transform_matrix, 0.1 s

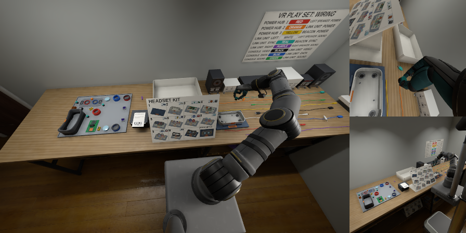R 511 -289 983, 1 0 -100, 67 74 1, 4, tips 13 27 104, 13 50 106, 5 38 53. Base. Head -5 55. Camera 12 150 1538, 57 -5 -82, -9 -100 0
matrix: -0.740 0.673 0.008 0.511 0.673 0.740 0.001 -0.289 -0.005 0.006 -1.000 0.983; gripper: 0.004; thumb: 0.013 0.027 0.104; index: 0.013 0.050 0.106; middle: 0.005 0.038 0.053
base: 0.000 0.000 0.000
head: -0.089 0.960

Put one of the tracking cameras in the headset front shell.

matrix: -0.740 0.673 0.008 0.511 0.673 0.740 0.001 -0.289 -0.006 0.006 -1.000 0.984; gripper: 0.000; thumb: 0.014 0.040 0.100; index: 0.015 0.035 0.100
base: -0.011 -0.044 0.001
